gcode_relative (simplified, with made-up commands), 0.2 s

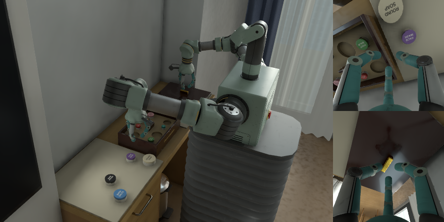R 464 -509 71, 0 0 -100, 0 -100 0, 32, tips 0 -24 147, 21 12 146, -20 12 147. L 452 98 97, 1 -1 -100, -13 99 -1, 39, tips 0 27 146, 23 -14 147, -24 -13 147. Base. Camera -150 1165 985, 34 -78 -52, -90 -42 5

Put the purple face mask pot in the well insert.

T1 G91 G1 X0.0 Y0.0 Z0.0 A0.0 B0.0 C0.0 S32.1
T2 G91 G1 X-5.6 Y29.5 Z-12.6 A0.4 B-0.1 C1.7 S38.7
